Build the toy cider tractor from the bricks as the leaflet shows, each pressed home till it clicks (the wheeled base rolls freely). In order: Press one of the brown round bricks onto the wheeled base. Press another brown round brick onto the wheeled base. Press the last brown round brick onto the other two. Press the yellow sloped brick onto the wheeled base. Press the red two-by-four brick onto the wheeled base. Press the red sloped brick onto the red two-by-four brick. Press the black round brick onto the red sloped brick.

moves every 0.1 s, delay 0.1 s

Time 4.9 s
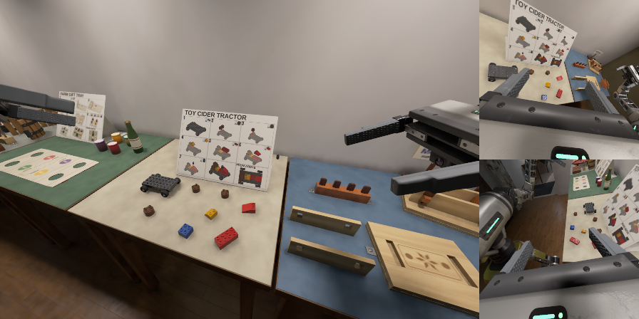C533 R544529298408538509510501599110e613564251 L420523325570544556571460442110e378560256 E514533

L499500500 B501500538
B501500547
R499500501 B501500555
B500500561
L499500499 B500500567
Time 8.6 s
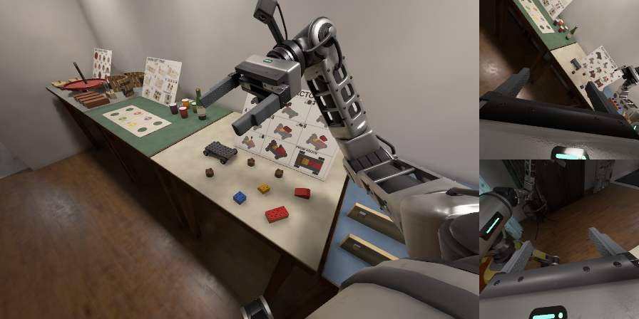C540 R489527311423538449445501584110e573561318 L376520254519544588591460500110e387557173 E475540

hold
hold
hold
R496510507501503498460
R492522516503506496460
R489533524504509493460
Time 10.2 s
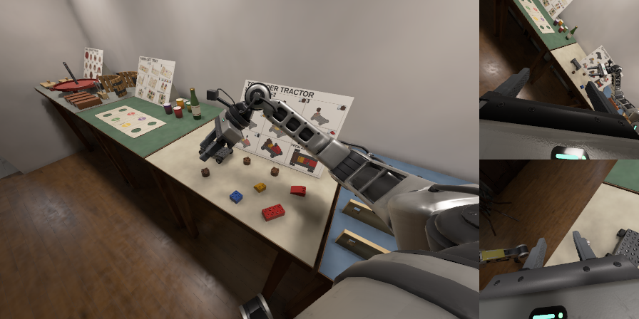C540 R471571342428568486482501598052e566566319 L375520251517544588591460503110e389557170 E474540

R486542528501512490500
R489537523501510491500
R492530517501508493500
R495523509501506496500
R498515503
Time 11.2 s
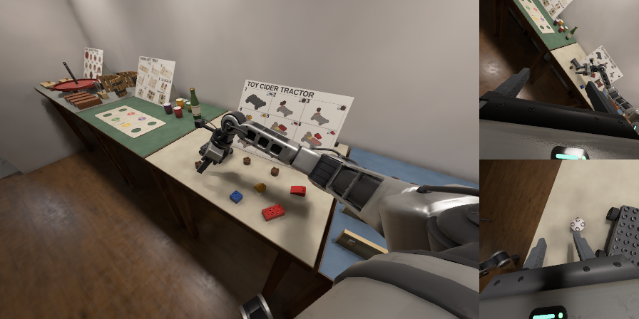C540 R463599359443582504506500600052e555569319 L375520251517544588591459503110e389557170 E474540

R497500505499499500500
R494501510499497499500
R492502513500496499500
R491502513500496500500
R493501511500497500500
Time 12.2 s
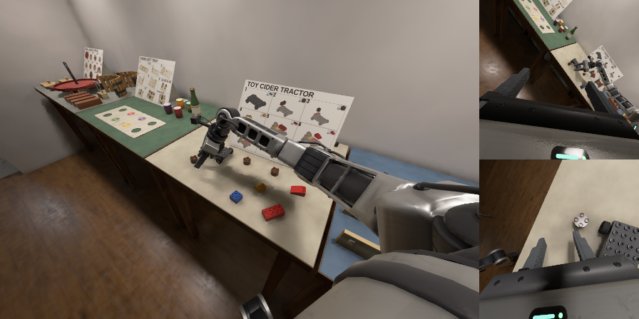C540 R458600366443582499499501600052e546566322 L375520251517544588591459503110e389557170 E474540

R499500502500504500500
R498500503500509500500
R497499505501514501500e502507496
R497498506501517501500
R496498506500518501500
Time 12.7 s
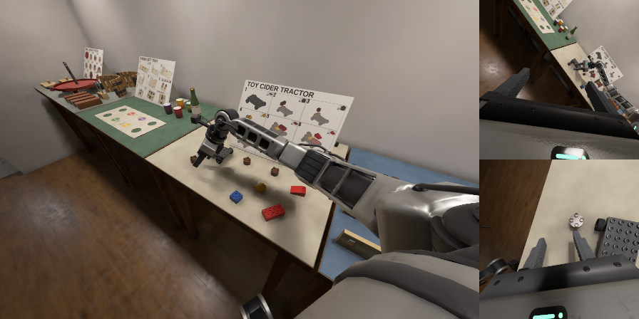C540 R458600367443582507512500599052e546567321 L375520251517544588591459503110e389557170 E474540

R496498506500518501500
R497499506500518501500
R497499507501518501500
R496499506501518501500
R496499506500518501500
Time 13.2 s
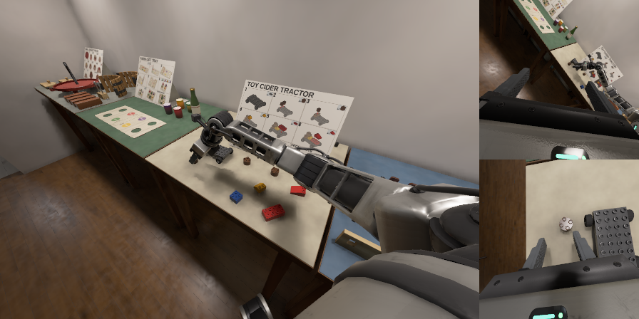C540 R456599371448581528547500588052e546569320 L375521251517544588591460503110e389557170 E474540

R496499506500518500500
R496498507501519500500
R496498506501519501500
R497499506501518500500
R496499506501518500500
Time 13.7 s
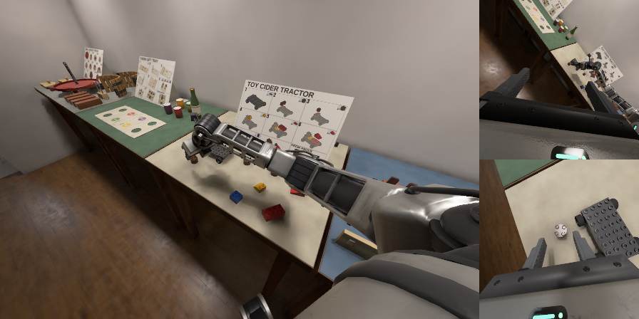C540 R454599374460580545575500567052e540570319 L375521251517544588591459503110e389557170 E474540

R496499506501518500500e486492502
R497499506501518501500e487488505
R497499507501518501500e485487504
R496499507501518500500e481486503
R496499506501518500500e479485502
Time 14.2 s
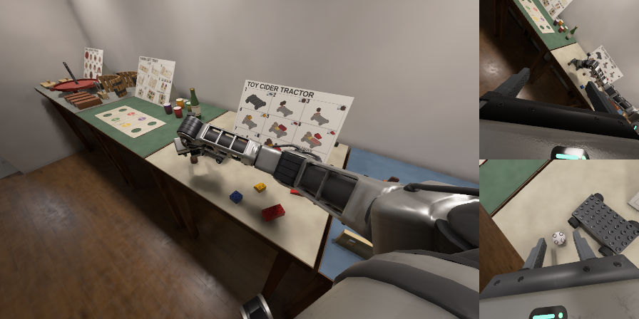C540 R452598377475579556591500541052e532566320 L375520251517544588591460503110e389557170 E474540

R497500506501518500500e478485500
R497500506501518500500e476484499
R497500505500516500500e479485497
R498501503500512500500e482487498
R499504502500507500500
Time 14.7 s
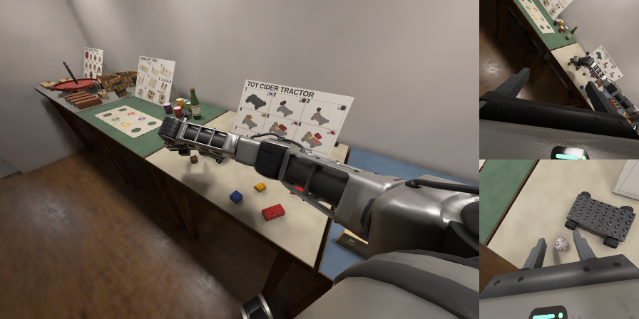C540 R450598381496578562600500506052e520558319 L375520251517544588591459503110e389557170 E474540

R499506501500503500500e495496499
R500505500500501500500e498496501
R500502500e500497501
Re500498501
R500501500
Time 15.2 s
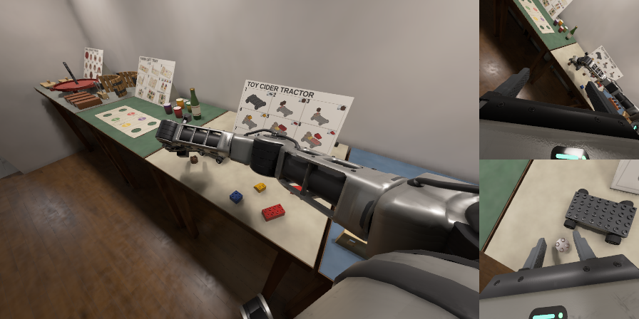C540 R449600381499578563600500501052e516555319 L375520251517544588591460503110e389557170 E474540

hold
hold
R501508498501503500500
R502515496501506500500e495499498
R501517497e495496499
R500514500e497497499
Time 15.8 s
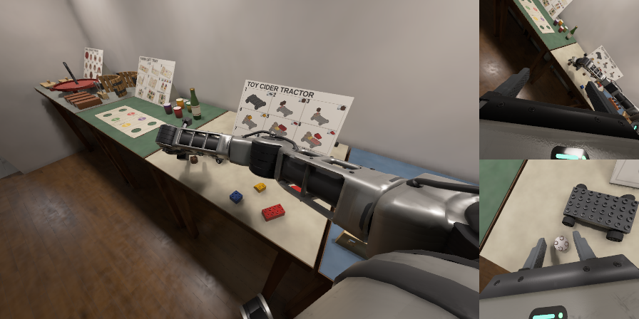C540 R450604380502578563600500497052e515555318 L375520251517544588591459503110e389557170 E474540

R500511500e497499499
R500507500e498499500
R500504500e499498500
R500503500e499497501
hold
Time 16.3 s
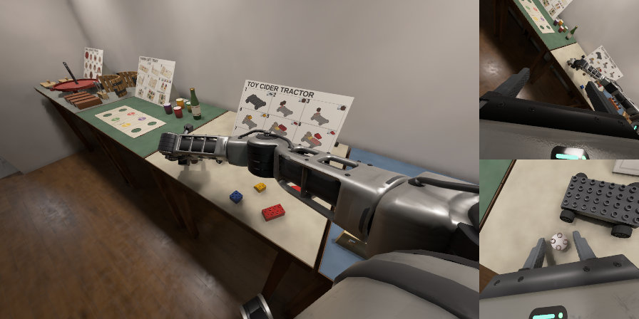C540 R450609380503577563600500496052e514554318 L375520251517544588591460503110e389557170 E474540

hold
hold
R500500500500500500460
R500500500500500500460
R500500500500500500460
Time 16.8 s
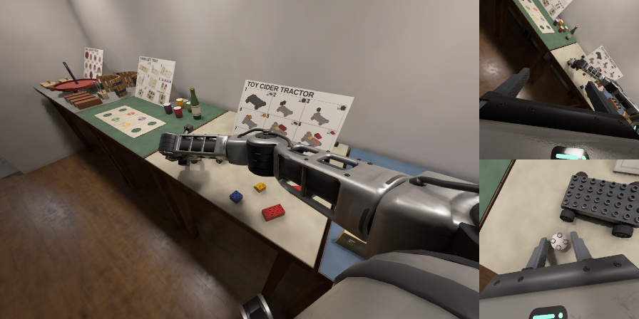C540 R450609380503577563600500496031e514553318 L375520251517544588591459503110e389557170 E474540

R500500500500500500490
R500500500500500500490
R500500500500500500490
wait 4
R500489500500498500500
R502477501500496500500
R508467503500492500500
R516463504499488500500
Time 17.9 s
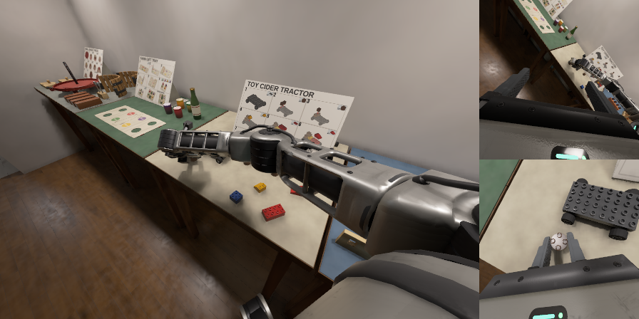C540 R450606380501577563600500498030e517551320 L375520251517544588591459503110e389557170 E474540

R527468506499486500500
R535477508500486500500
R540487510500486500500
R543495511500486500500
R543504511500487500500
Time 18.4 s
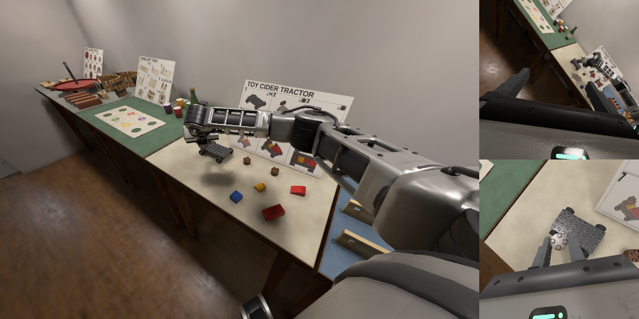C540 R465590384485577562597500524030e543545329 L375520251517544588591459503110e389557170 E474540

R540510510499487500500
R529515507499489500500
R517517504500492500500
R507516501500495500500
R502511500
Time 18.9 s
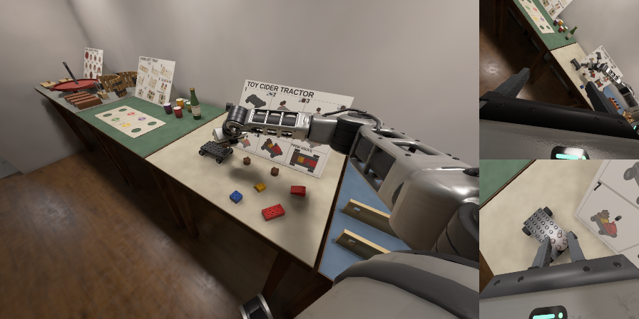C540 R483595388472578557590500544030e564546327 L375520251517544588591459503110e389557170 E474540

R500506500
hold
hold
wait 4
R500501503
R501503506
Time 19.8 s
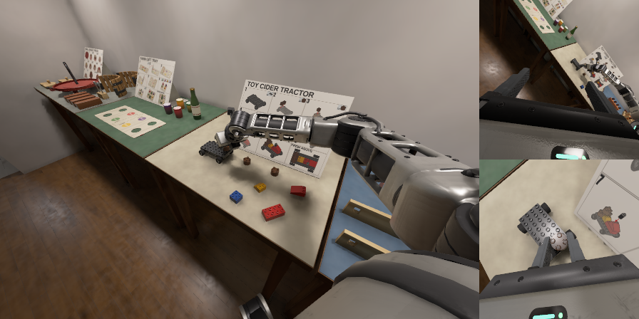C540 R483598388471578556589500546030e564548327 L375520251517544588591459503110e389557170 E474540

hold
R500502501
R500502500
R500503500
R500504500
